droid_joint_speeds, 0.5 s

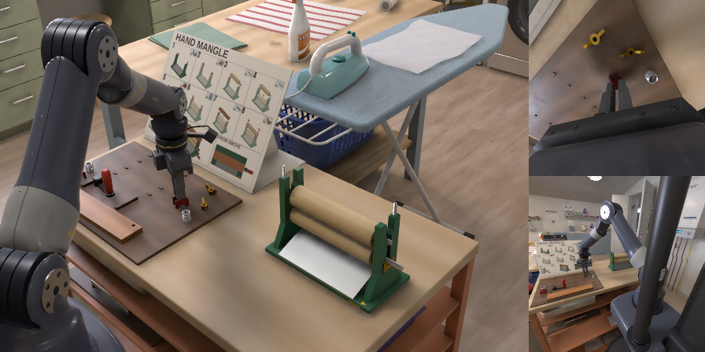R joints -27 50 75 0 55 49, 524 238 46, 1 0 -100, -36 -93 0, 9. Torso joints 525. Base. Camera -169 -763 860, 58 60 -55, 70 -71 -4

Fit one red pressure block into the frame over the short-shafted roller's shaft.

[0.12, -0.22, -0.03, 0.00, 0.25, -0.22, 1.00, 0.000, 0.000, 0.000, 0.000]
